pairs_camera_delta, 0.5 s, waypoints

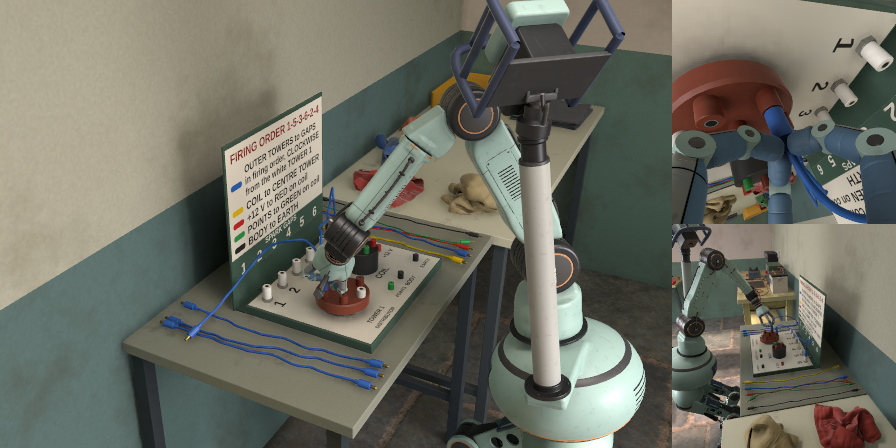R -24 126 1760, -19 41 89, -59 -77 23, 4, tips 0 -9 132, 12 5 133, -7 0 134. Base. Camera 1048, 0 -89 -47

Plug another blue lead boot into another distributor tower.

position x=+0 y=+0 z=+0 rotation rx=+0.0 ry=+0.0 rz=+0.0 grip=+15 thumb thumb_x=+0 thumb_y=-9 thumb_z=+1 index index_x=+2 index_y=+4 index_z=-1 middle middle_x=-8 middle_y=+8 middle_z=-2 | base forward=+0 left=+0 turn_left=+0.0
